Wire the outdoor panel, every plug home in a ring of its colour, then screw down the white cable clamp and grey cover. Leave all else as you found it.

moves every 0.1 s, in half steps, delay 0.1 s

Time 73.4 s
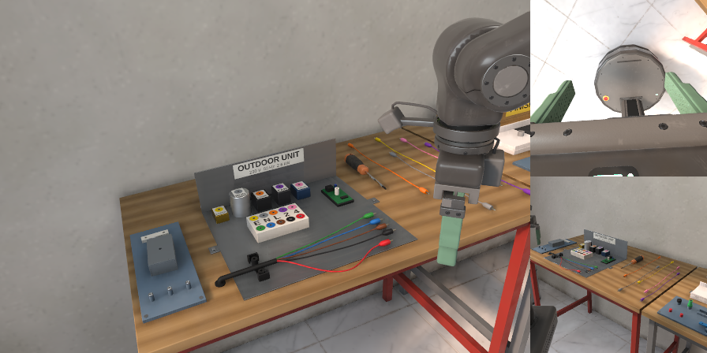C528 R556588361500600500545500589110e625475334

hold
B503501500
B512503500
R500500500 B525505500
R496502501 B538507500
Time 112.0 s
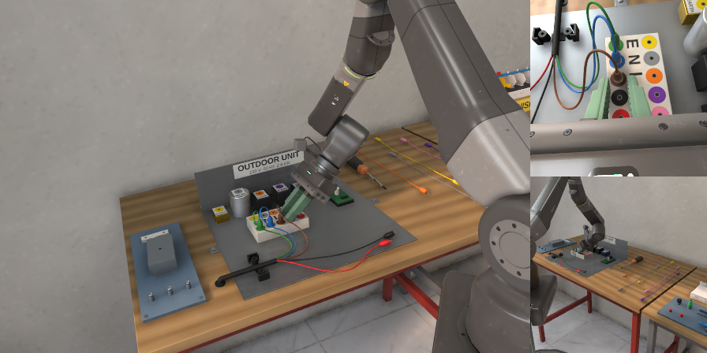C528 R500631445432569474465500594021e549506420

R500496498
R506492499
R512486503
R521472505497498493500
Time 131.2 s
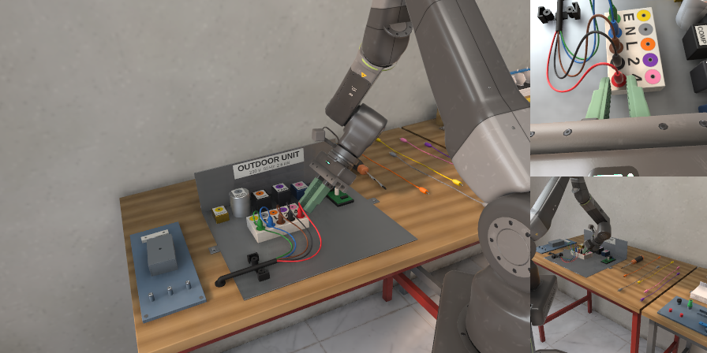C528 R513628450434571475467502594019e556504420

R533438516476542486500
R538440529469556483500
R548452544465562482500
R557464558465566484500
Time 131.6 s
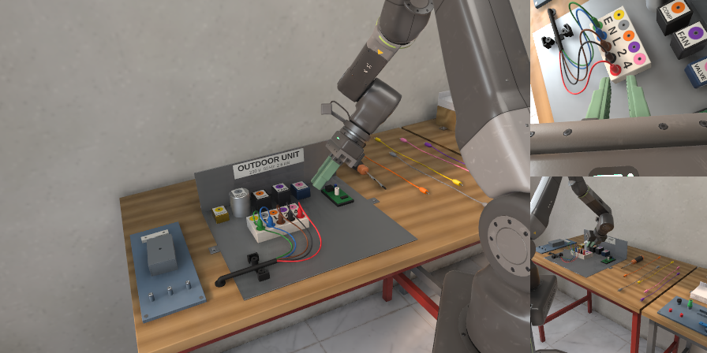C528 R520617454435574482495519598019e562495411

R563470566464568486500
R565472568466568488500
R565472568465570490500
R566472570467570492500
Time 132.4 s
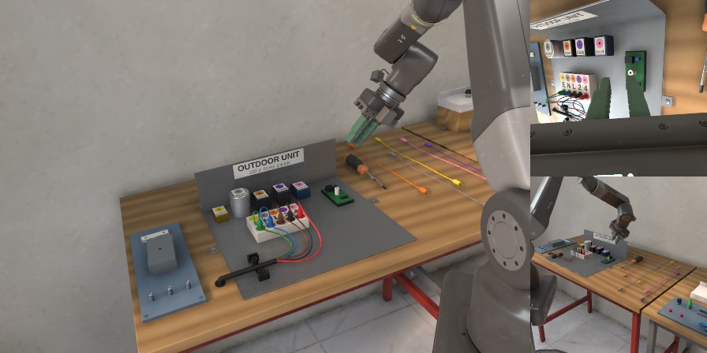C528 R548605485441581508579554529019e575493411

R542512585470574504500
R540518587472574506500
R539520589473574510500
R540518587475574513500
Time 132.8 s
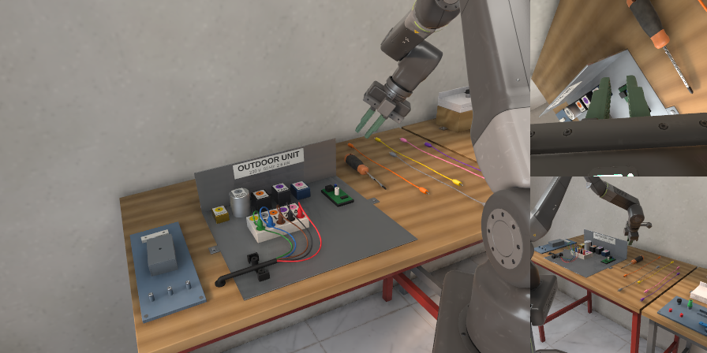C528 R558608504447582521577557472019e578499418

R540518587474574515500
R540518587476574517500
R539520589478574517500
R539520589479572520500
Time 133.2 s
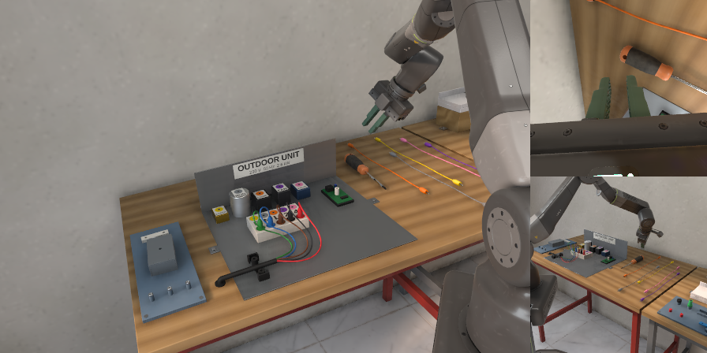C528 R566612524452581533542554427019e581508428

R540520587481572522500
R540518587484574527500
R539518589483572529500
R539518589485572531500
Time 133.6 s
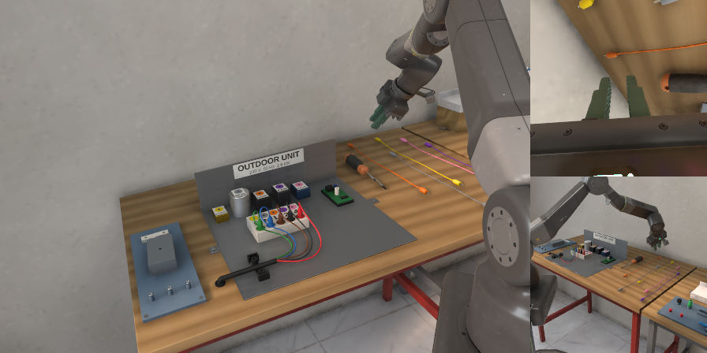C528 R575616543459579545488545411019e583519437

R538520587487572532500
R534522575488570534500
R527530560490568537500
R518538537492566537500
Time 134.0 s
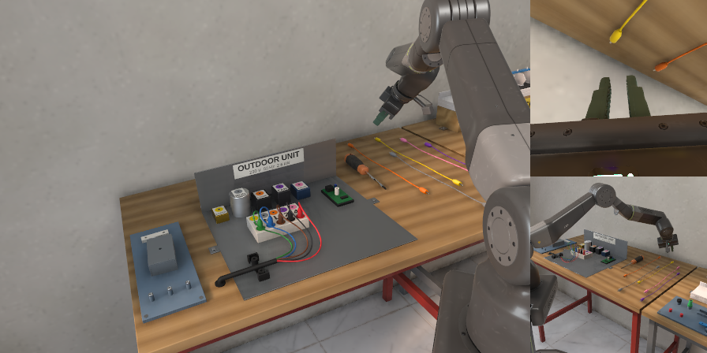C528 R583622561466575556437526427019e585533445

R507542516492562537500
R501536504495550530500
R500526500498536520500
R500514498497520512500
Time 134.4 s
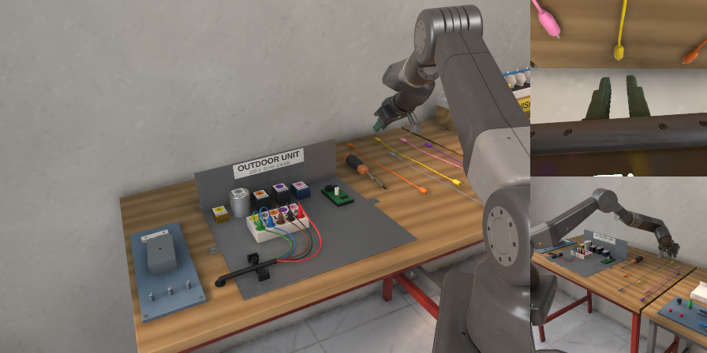C528 R585630565473571565409504459019e584539448

hold
hold
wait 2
R498514498502500500500
R497530497
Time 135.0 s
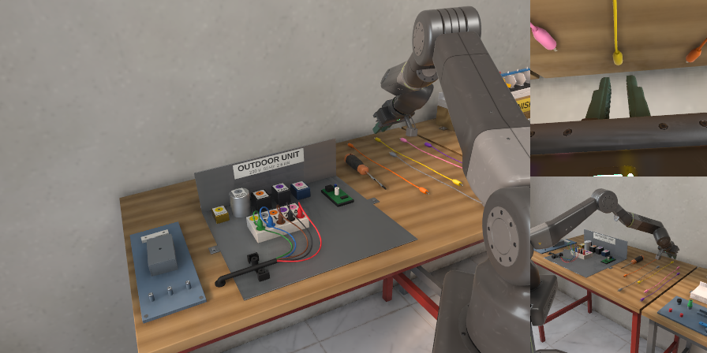C528 R585631565475571566407500464019e583539448

R498536498
R498528498
R500518498
R500508498
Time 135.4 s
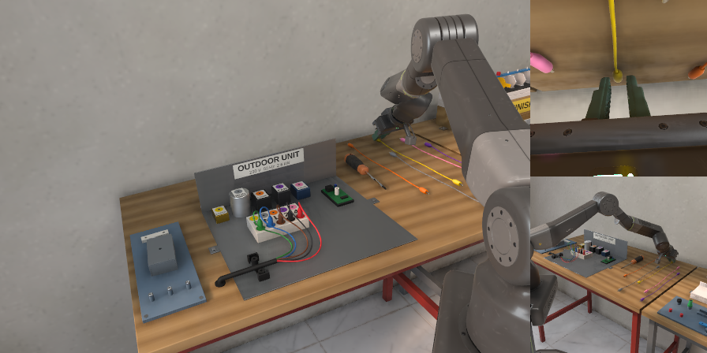C528 R584638565474571566407500464019e583543450

hold
hold
R500498498500502500481
hold
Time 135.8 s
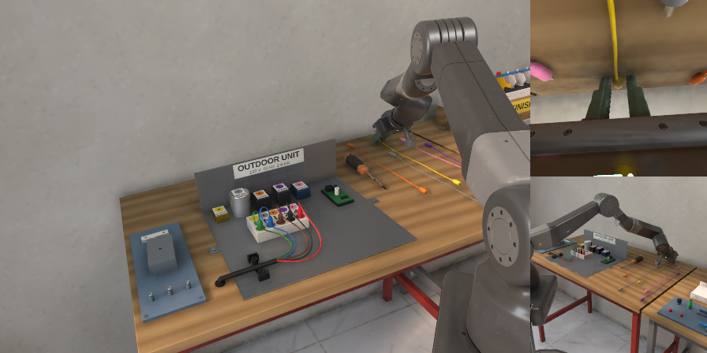C528 R584639565474571566407500464019e583544450

hold
hold
hold
hold
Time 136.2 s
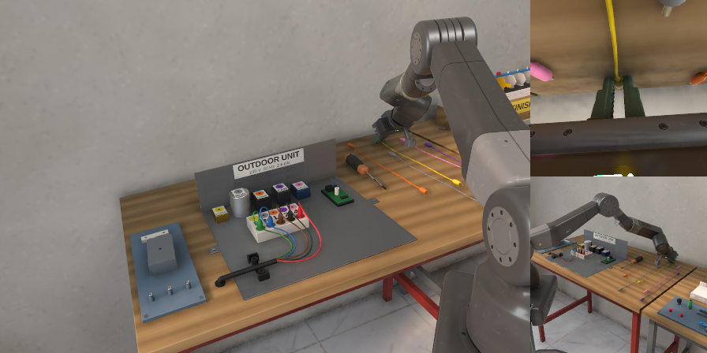C528 R584639565475571566406500465011e583544450

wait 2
R500488498
R501474494500498500500
R503454478501490494500
R507438459503482488500
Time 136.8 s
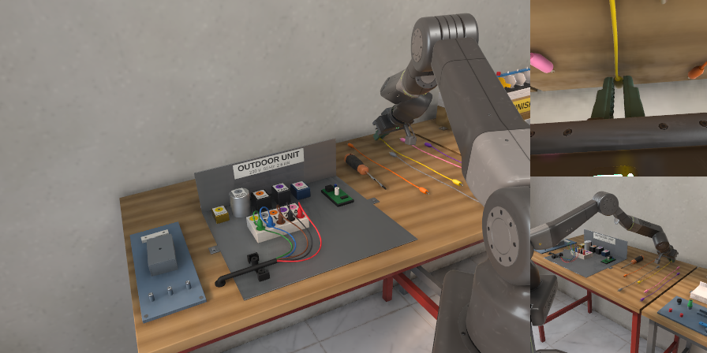C528 R584636564474571566407500463011e583542449

R512428429504470482500
R517426406505458477500
R520424392508450473500
R520424386509446471500
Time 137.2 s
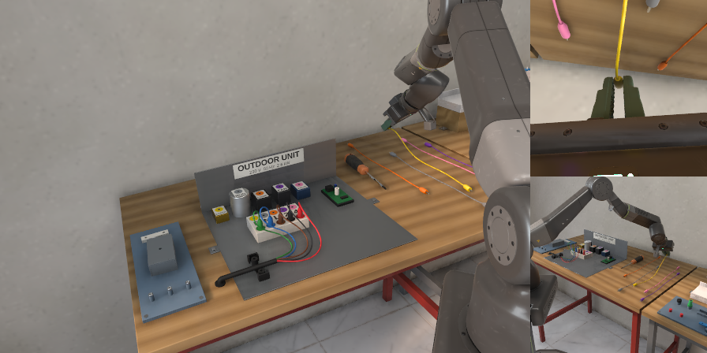C528 R587621548469572562420516442011e586524440

R520424386509446471500
R518424385511444472500
R517426387513444472500
R517424387512444474500
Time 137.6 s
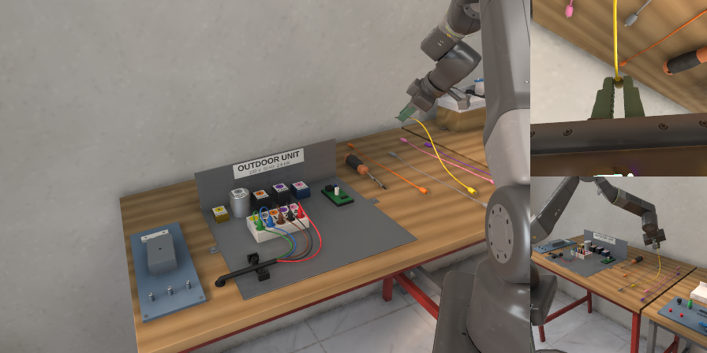C528 R591605524462575554454536419011e591505424

R516424387512444476500
R514426386514444476500
R508434385516444477500
R500444383515444479500
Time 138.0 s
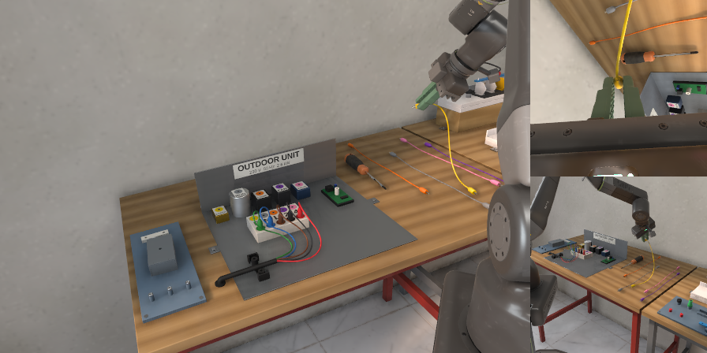C528 R594590500455577546496549413011e592490405

R484460380517442481500
R471474376519442482500
R461486374519442482500
R457492373518442484500
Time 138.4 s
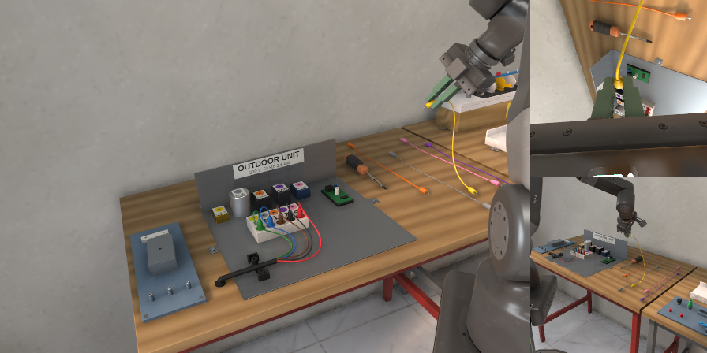C528 R590582475449578536538558428011e590481386

R445496381520442486500
R432498392522442486500
R411500412521442488500
R395504429521442490500
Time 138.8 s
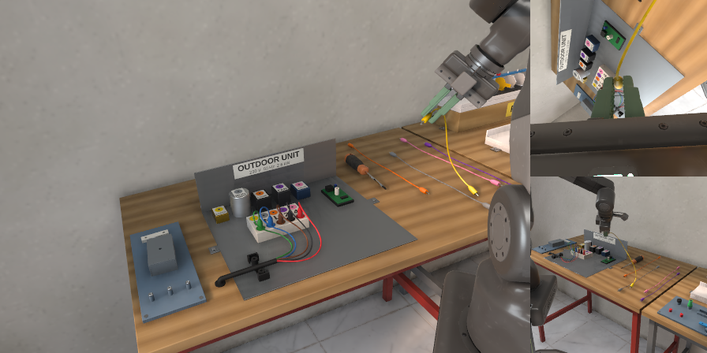C528 R578581451445579526568561460011e585475369

R382508440523442491500
R377508445524444493500
R375506447526444496500
R375506447526442496500
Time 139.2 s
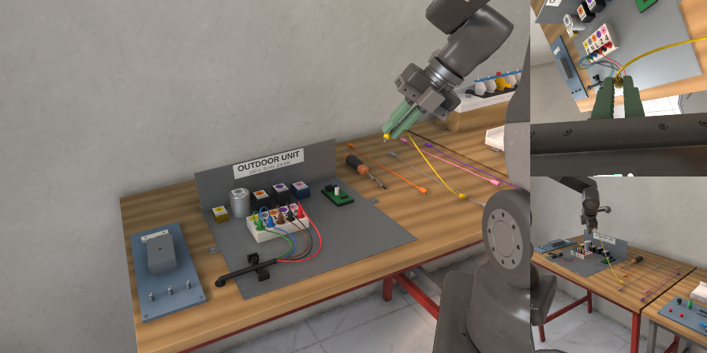C528 R553583438441579516580559503011e580474360

R375508445525442498500
R377508445525444499500
R380512452526444502500
R385518466528444502500
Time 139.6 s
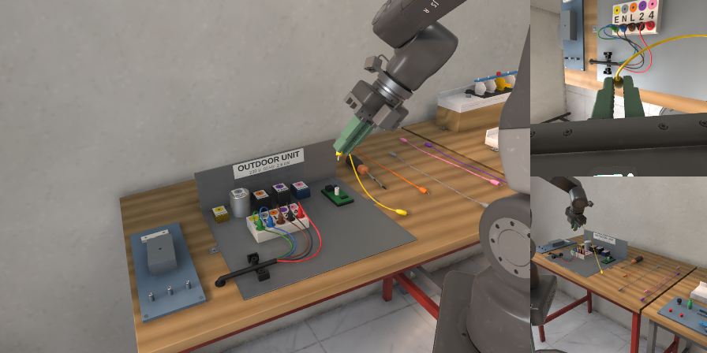C528 R530584428439579507573554541011e577474357

R397532495528444504500
R408544524527446506500
R419556551527446506500
R424562565527446508500
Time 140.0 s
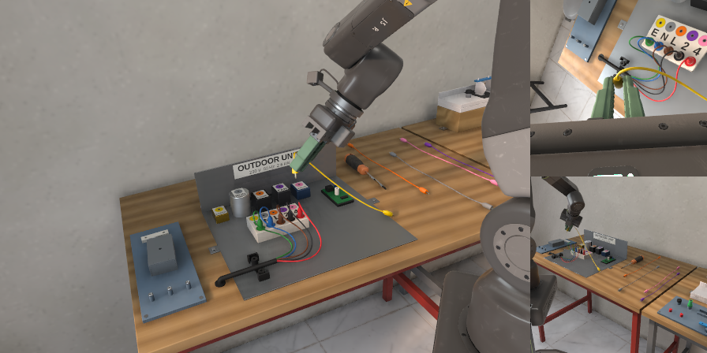C528 R506592427436577495543541580011e568476369

R429566570529446509500
R433568571528446511500
R436568565530448513500
R442568559529450515500
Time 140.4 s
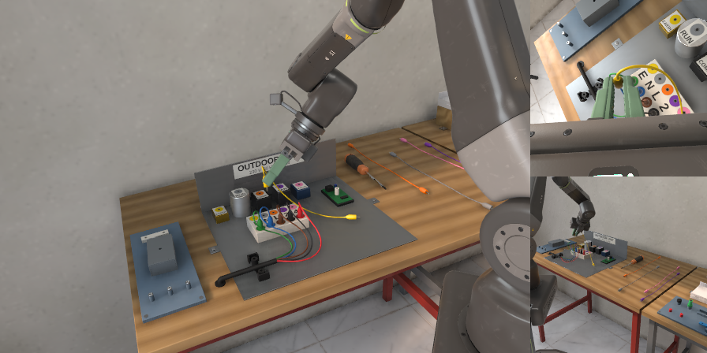C528 R491607442435574484504525597011e553487394

R458564542527452514500
R474562525524458512500
R490554510518470510500
R498544502513480507500
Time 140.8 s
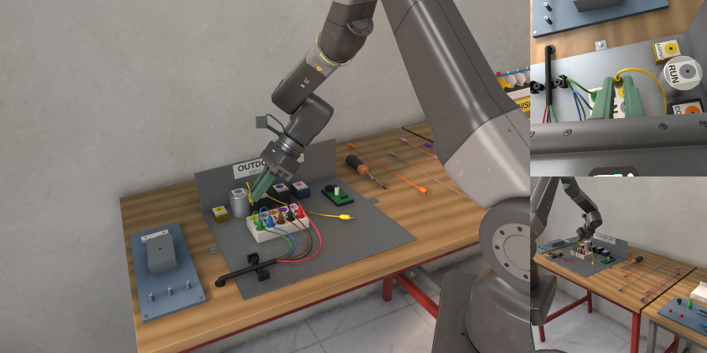C528 R483621450435572476470505595011e542501411

R502530498
R501516496
R500506498
hold
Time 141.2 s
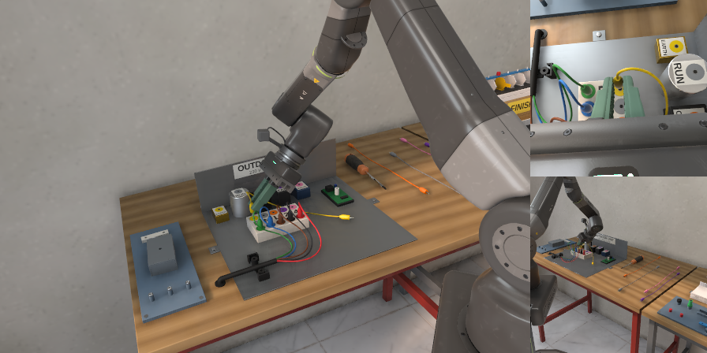C528 R483627450435571475464501593011e540506415

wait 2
R500500498
R502504498
R502508498
R500510498
